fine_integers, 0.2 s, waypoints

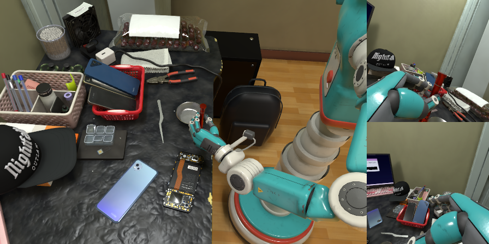R 422 -94 344, -5 79 -61, 99 10 5, 63, tips 10 -8 81, 14 69 82, 3 70 83, -8 70 80, -19 69 68. L 354 190 129, 33 -94 -10, -92 -30 -26, 6, tips 13 -26 81, 13 -43 84, 2 -41 84, -8 -38 80, -14 -26 40. Camera 300 585 632, 15 -59 -80, -96 -27 2
42228,-9397,34413,-15651,-17797,-8254,6340,983,-761,8133,1394,6941,8211,259,6984,8272,-829,7006,8028,-1857,6864,6761,35353,18989,12856,14376,-13352,15666,590,1267,-2588,8104,1326,-4259,8418,238,-4076,8355,-844,-3820,8034,-1426,-2579,3983

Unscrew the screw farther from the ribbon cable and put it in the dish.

42222,-9392,34416,-15644,-17797,-8270,6340,982,-761,8133,1394,6941,8212,259,6983,8273,-830,7005,8029,-1858,6863,6762,37093,16145,12963,13917,-13608,15322,0,1111,-3899,7525,1311,-3151,8084,279,-3501,8113,-835,-3764,8017,-1352,-2588,3954
